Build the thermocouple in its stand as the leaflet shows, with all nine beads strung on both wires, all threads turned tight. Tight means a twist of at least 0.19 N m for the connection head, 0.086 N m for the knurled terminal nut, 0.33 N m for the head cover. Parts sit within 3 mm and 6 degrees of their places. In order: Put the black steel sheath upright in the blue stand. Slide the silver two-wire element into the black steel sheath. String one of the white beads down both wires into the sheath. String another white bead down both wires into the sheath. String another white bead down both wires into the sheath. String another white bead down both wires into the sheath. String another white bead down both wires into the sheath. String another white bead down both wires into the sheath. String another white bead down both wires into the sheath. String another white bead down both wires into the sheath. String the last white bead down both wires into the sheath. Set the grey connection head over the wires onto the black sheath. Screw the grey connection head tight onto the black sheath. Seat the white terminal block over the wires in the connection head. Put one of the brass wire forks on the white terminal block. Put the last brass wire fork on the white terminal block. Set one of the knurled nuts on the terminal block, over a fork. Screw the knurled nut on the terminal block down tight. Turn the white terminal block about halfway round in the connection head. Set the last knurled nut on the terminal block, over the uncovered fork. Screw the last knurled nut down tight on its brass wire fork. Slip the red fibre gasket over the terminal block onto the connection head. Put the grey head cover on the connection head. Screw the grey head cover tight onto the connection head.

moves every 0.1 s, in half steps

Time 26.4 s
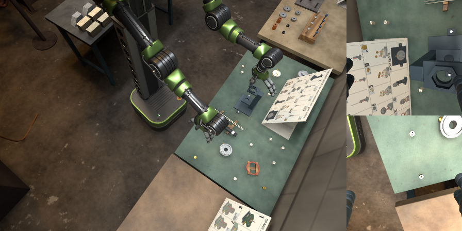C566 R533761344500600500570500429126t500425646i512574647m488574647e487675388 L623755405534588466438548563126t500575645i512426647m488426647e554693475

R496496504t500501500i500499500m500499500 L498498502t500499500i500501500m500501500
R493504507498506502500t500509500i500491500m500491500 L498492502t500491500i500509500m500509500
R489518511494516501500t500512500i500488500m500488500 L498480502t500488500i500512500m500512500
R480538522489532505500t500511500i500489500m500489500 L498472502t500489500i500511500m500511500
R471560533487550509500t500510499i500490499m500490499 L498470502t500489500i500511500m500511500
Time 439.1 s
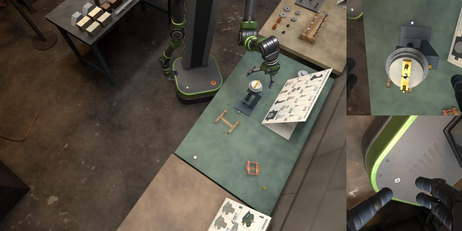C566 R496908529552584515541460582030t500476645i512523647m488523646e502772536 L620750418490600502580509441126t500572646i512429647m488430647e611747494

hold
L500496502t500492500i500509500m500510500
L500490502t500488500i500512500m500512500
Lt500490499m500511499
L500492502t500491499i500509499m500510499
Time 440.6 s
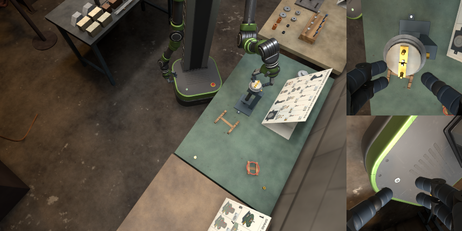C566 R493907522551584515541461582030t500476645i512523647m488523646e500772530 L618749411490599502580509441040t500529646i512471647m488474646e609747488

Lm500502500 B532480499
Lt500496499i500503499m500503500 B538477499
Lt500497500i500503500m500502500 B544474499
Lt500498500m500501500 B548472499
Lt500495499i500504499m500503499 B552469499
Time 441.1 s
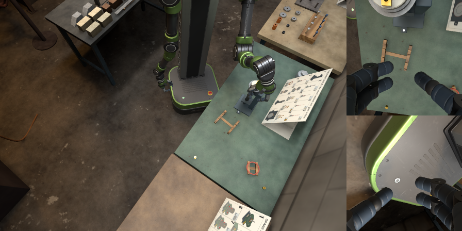C566 R484907497552584515542460582030t500476645i512523647m488523646e491772506 L608749384490600502580509441027t500522645i512478647m488478646e600747463

Lt500499500i500501500m500500501 B555467499
Lt500497499i500502499m500503499 B557466499
Lt500500501i500501501m500501501 B559465499
Lt500498500i500501500m500501500 B560464499
Lt500495498i500503499m500503499 B560464499
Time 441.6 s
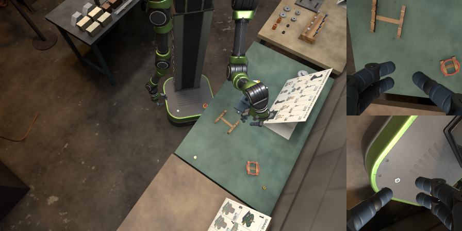C566 R471908462552584514542460582030t500476645i512523647m488523646e479772472 L594749349490600502580509441022t500519645i512480646m488480647e587747428

Lt500501500i500501500m500501500 B559465499
B557466499
B554467499
B551469499
B547472499
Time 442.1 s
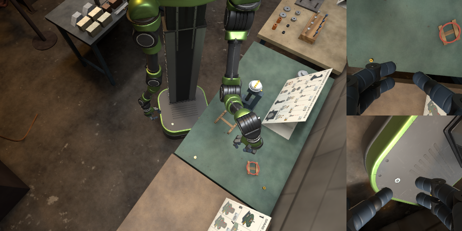C566 R458908429552584514542460582030t500476645i512523647m488523646e466772438 L581749315490600502580509440022t500520645i512481646m488481647e575747394

B543475499
B538478499
B532481499
B525485499
B518489499
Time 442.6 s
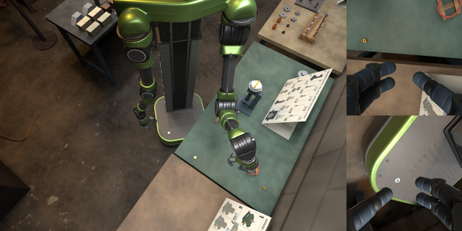C566 R451908409552584514542460581030t500476645i512523647m488523646e458772417 L574749295490600502579509440022t500520645i512481646m488481647e567747373

B512493500
hold
hold
hold
hold
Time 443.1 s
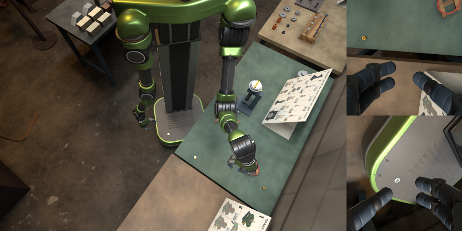C566 R451907407552584514542460581030t500476645i512523647m488523646e457772413 L573749294490600502579509440022t500520645i512481646m488481647e565747369

hold
hold
hold
hold
hold
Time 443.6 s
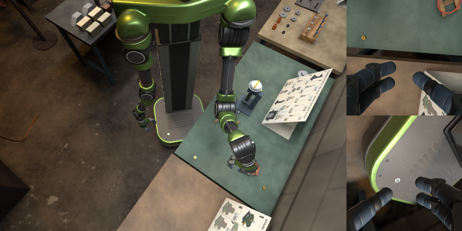C566 R451908407552584514542460581030t500476645i512523647m488523646e457772413 L573749293490600502579509440022t500520645i512481646m488481647e565747369

L510508501491488505500
L520518498483474512500
L536532498470452523500
L547544496459432532500
L553550497448416541500
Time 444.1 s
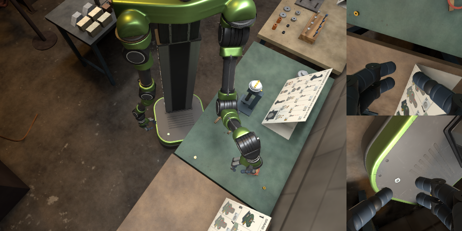C566 R451908407552584514542460581030t500476645i512523647m488523646e457772413 L579755292479596480592512463022t500520645i512481646m488481647e569752375

L555554495443408549500
L553552495440404554500
L551552495442400557500
L547550496446400561500
L545550496448400563500
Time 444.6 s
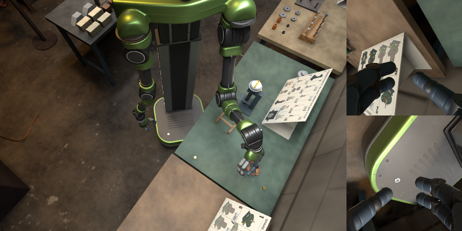C566 R451907407552584514542460581030t500476645i512523647m488523646e457772413 L589765289479567429587546518022t500520645i512481646m488481647e573764396

L543548494449400567500
L543546494451400570500
L541546494453400572500
L539546494455402574500
L535544491456402576500
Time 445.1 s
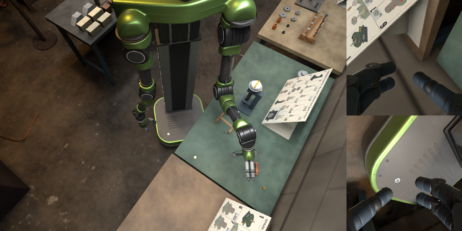C566 R451907407552584514542460581030t500476645i512523647m488523646e457772413 L598774286514536408528588538022t500520645i512481646m488481647e571769410

L535542491458404576500
L535540489460404579500
L537540490462404579500
L535538489464404581500
L535536489466404583500
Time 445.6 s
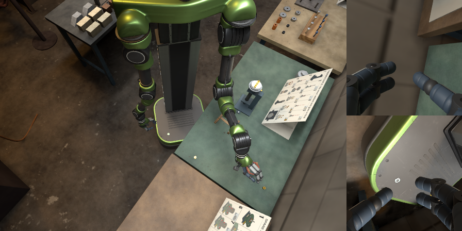C566 R451908407552584514542460581030t500476645i512523647m488523646e457772413 L607782284557532424457590506022t500520645i512481646m488481647e570769409

L535536489468404583500
L535534487468404583500
L537534488470406583500
L538534486472406586500
L540534486474406586500
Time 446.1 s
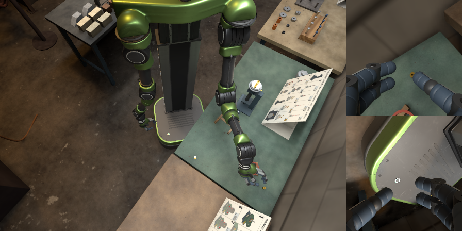C566 R451908407552584514542460581030t500476645i512523647m488523646e457772413 L614790282571556457429553454022t500520645i512481646m488481647e573765398

L542534486474404586500
L543534488476404584500
L545536488480404584500
L550538487482406585500
L552540485486406585500
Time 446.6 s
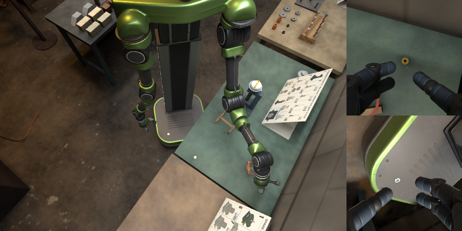C566 R451908407552584514542460581030t500476645i512523647m488523646e457772413 L624800279539591489468503405022t500520645i512481646m488481647e581757385

L552544487492408580500
L547546489499416572500
L535542493503440553500
L520534496503466532500
L508522499503484514500
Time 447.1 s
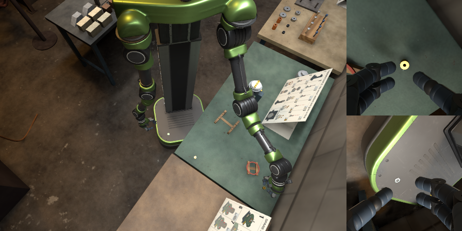C566 R451907407552584514542460581030t500476645i512523647m488523646e457772413 L631808277503600499513499401022t500520645i512481646m488481647e592746374

L502512500501494506500
hold
hold
L500498502
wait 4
L498498502
hold
hold
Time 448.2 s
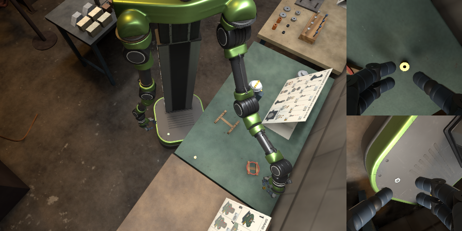C566 R451907407552584514542460581030t500476645i512523647m488523646e457772413 L631810277500600500516500401022t500520645i512481646m488481647e593745373

L496508498
L496518496
L496530496
L498536498
L498536500
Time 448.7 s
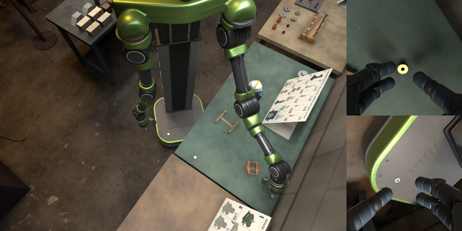C566 R451907407552584514542460581030t500476645i512523647m488523646e457772413 L631814276500600500516500401022t500520645i512481646m488481647e594743371

L498532502
hold
L500510502
L500502502
Lt500496500i500504500m500504500
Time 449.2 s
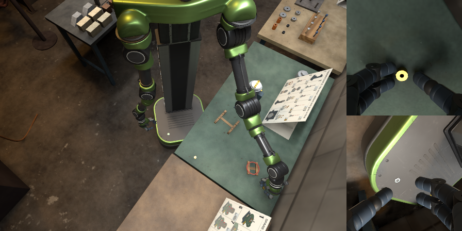C566 R451907407552584514542460581030t500476645i512523647m488523646e457772413 L630819276500600500516500401022t500520645i512481646m488481647e594742370

Li500505500m500505500
Lt500495500m500505500
Lt500495500i500505500m500505500
Lt500496500i500505500m500505500
Lt500495500i500505500m500505500
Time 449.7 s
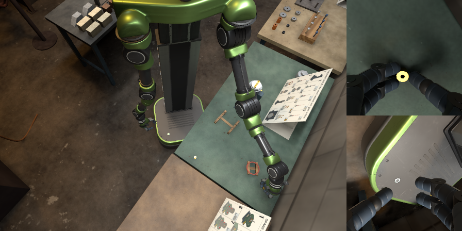C566 R451907407552584514542460581030t500476645i512523647m488523646e457772413 L630819276500600500516500401011t500514645i512486647m488486647e594742370

Lt500495500i500505500m500505500
Lt500499500i500501500m500501500
Lt500497498i500503498m500503498
Lt500495497i500504497m500504497
Li500504498m500504498
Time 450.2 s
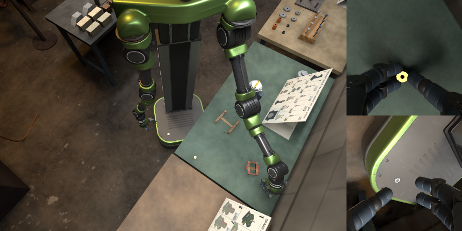C566 R451907407552584514542460581030t500476645i512523647m488523646e457772413 L630819276500600500516500401006t500513645i512489647m488489647e594742370

Lt500494498i500505499m500505499
hold
hold
hold
hold
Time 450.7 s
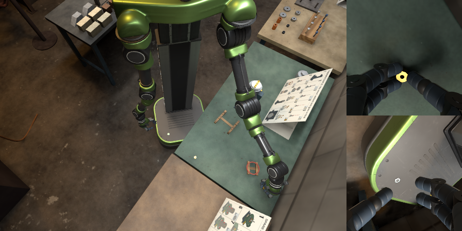C566 R451907407552584514542460581030t500476645i512523647m488523646e457772413 L630819276500600500516500401005t500512645i512489647m488490647e594742370

L500480502
L502460504
L512434519
L523414536
L535408556
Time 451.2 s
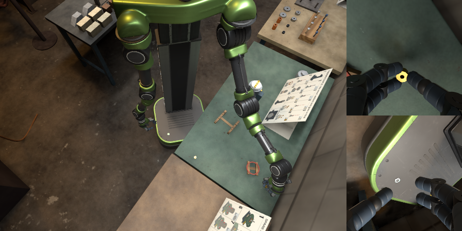C566 R451908407552584514542460581030t500476645i512523647m488523646e457772413 L632810278500600500516500401005t500512645i512489647m488490647e593746374

L540412562
L535432556
L526450541
L514472523
L507484513500500500500
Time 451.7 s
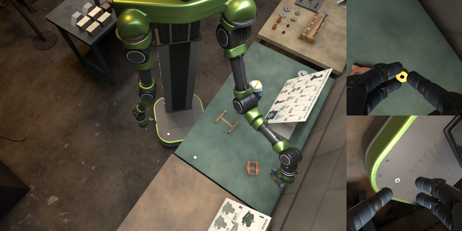C566 R451907407552584514542460581030t500476645i512523647m488523646e457772413 L639797288500600500516500401005t500512645i512489647m488490647e595751381

hold
hold
hold
hold
B500498501
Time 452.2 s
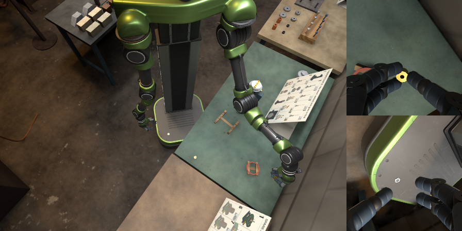C566 R451907407552584514542460581030t500476645i512523647m488523646e457772413 L639796288500600499516500401005t500512645i512489647m488490647e595751381

B499492502
B499484504
B498476507
B498468510
B497460512
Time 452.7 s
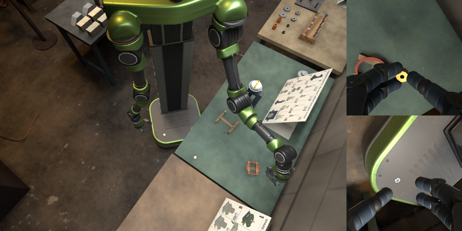C566 R439907404551584515540460583030t500476645i512523647m488523646e447772411 L631797290500600499519500402005t500512645i512489647m488490647e586751382

B497453514
B497447516
B497442517
B496438518
B496435519
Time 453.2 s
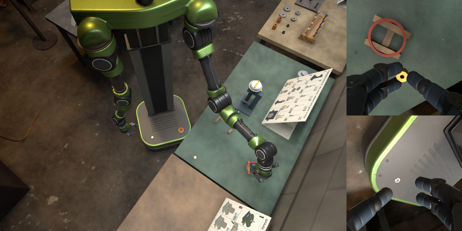C566 R414907397550584518536460585030t500476645i512523647m488523646e420772403 L612797294500600500524500403005t500512645i512489647m488490647e560751383

B496432520
B496431521
B496431521
B496432520
B496433520
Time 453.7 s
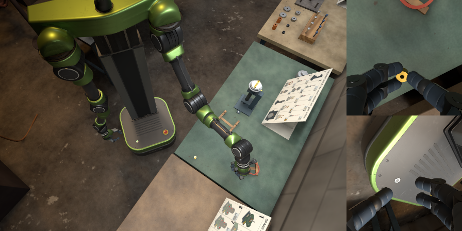C566 R377908383549584523528460587030t500476645i512523647m488523646e386772391 L583796297500600500532500405005t500512645i512489647m488490647e527751382

B497436519
B497440518
B497446516
B497451515
Lt500496499i500505498m500505498 B497457513
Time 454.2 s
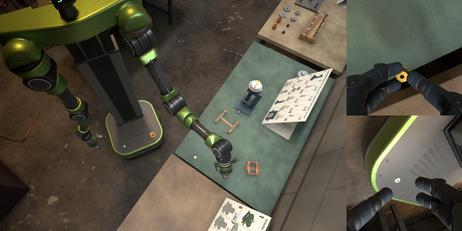C566 R351908370547584526522460589030t500476645i512523647m488523646e358772378 L561796298500600500538500408005t500512645i512489647m488490647e499751378

B497464511
B498472508
B499480506
B499488503
hold
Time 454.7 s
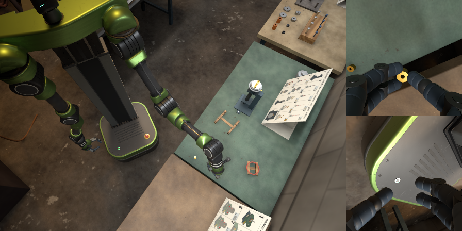C566 R341908365547584527520460589030t500476645i512523647m488523646e346772372 L553796297500600500541500409005t500512646i512490647m488490647e487751376

hold
L508492517500498500500
L515482530500494500500
L525466551500490500500
L537452570500486500500
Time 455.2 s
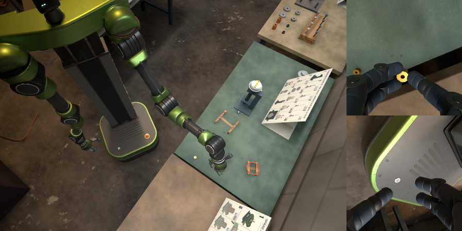C566 R341907365547584527520460590030t500476645i512523647m488523646e346772373 L556793303500600499544499410005t500512646i512490647m488490647e488752378

L551440593500480500500
L560432610500476500500
L565426619500474500500
L566422623500474500500
L566420623502472500500
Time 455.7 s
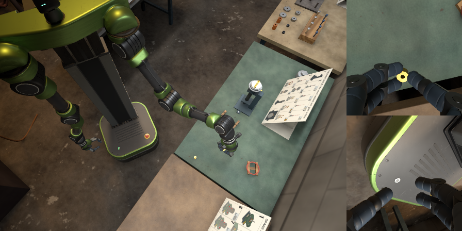C566 R341907365547584527520460590030t500476645i512523647m488523646e345772373 L569779326500600499559499419005t500512646i512490647m488490647e492753386

L568420623502472500500
L568420623502472502500
L568422623502472500500
L566422623502472500500
L566422623500470500500
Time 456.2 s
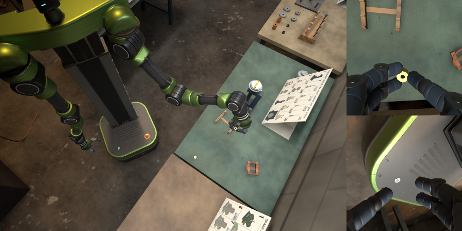C566 R341907365547584527520460590030t500476645i512523647m488523646e345772372 L583765348500600500572500431005t500512646i512490647m488490647e501750393

L566420625500470500500
L566420625500472500500
L568422625502472500500
L568426625502472500500
L570432627502472500500
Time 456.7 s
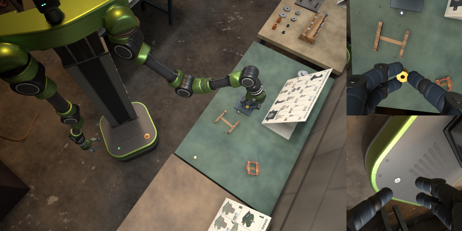C566 R341907365547584527520460590030t500476645i512523647m488523646e345772372 L598749374500600500585500448005t500512646i512490647m488490647e514741402

L570442631500472500500
L571454636500472500500
L573466638500472500500
L573482636500474498500
L568498629502476498500
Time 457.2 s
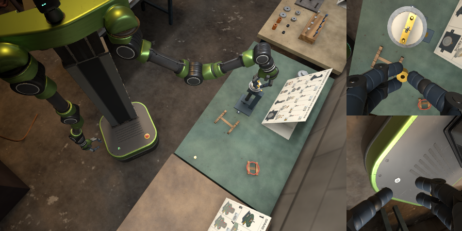C566 R341907365546584527520460590030t500476645i512523647m488523646e345772372 L615740404499600499595501467005t500512646i512490647m488490647e524730414

L556518608502480498500
L542534580502486498500
L523540548500492498500
L512536525
L501524510500498498500
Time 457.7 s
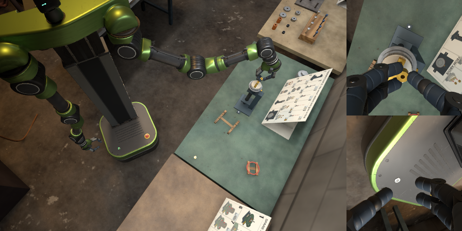C566 R341907365546584527520460590030t500476645i512523647m488523646e345772372 L623747417499600500597500475005t500512646i512490647m488490647e527726421

L500514504
hold
hold
hold
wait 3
L494496499
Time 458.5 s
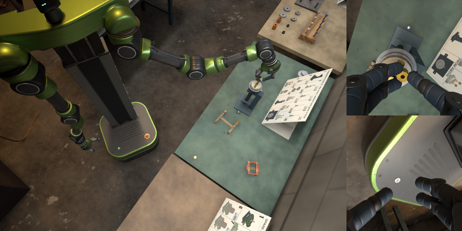C566 R341907365546584527520460590030t500476645i512523647m488523646e345772372 L623749418500600500597500475005t500512646i512490647m488490647e526727421

hold
hold
Lt500494497m500504498
hold
hold
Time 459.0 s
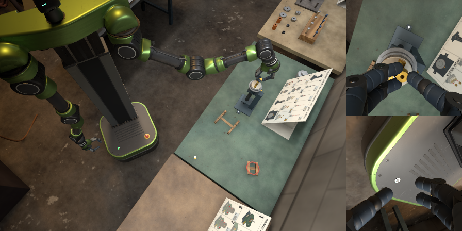C566 R341907365546584527520460590030t500476645i512523647m488523646e345772372 L622748418500600500597500475005t500512645i512490647m488490646e526727421

L493500505500504500500
L489502507500506498500
L489506509500506498500
L491508505
L496508504
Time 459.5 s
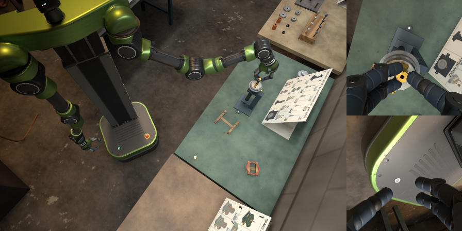C566 R341907365546584527520460590030t500476645i512523647m488523646e345772372 L621750419501600500596499473005t500512645i512490647m488490646e525729422

L498508502
L498510502
L498510500
Lt500495499
hold
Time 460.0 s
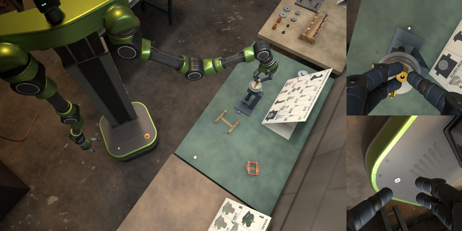C566 R341907365546584527520460590030t500476645i512523647m488523646e345772372 L621752419501600500596499472005t500512645i512490647m488490646e525730422

hold
L496498502
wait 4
L496500502
hold
hold
L496498504500500502500
L493498505
hold
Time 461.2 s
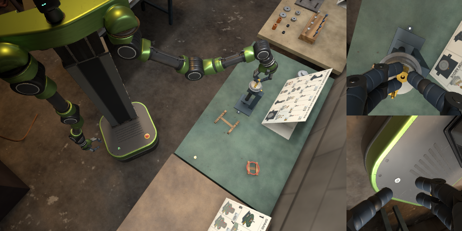C566 R341907365546584527520460590030t500476645i512523647m488523646e345772372 L621752419500600500596500472005t500512646i512490646m488490646e525730422

hold
hold
L496498502500516500500t500493497i500505498
L496496502500534498500t500491496i500506497m500505498
L498496502498566498500
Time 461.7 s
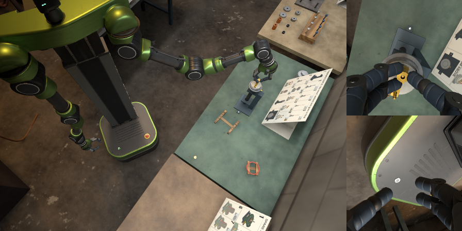C566 R341907365546584527520460590030t500476645i512523647m488523646e345772372 L621752419500600500595500468005t500512646i512490646m488490646e525730422

L498494500498594496500
L496494498496616496500i500506498
L494494497496626496500m500506498
L492494497496626498500
L492494499498616500500
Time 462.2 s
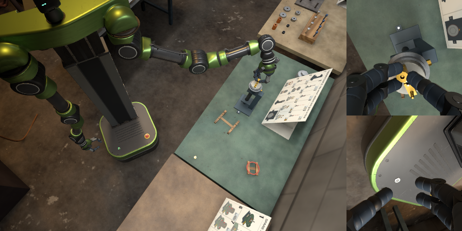C566 R341907365546584527520460590030t500476645i512523647m488523646e345772372 L621752419501600499551499414004t500512645i512490646m488491646e530721427

L492494501498594500500
L492496501500570502500t500494498i500505498m500504499
L494500503502542502500t500498499i500502499m500501499
L496502504502518500500t500501500i500499500m500499500
L496502502502488500500t500502500i500498500m500498500
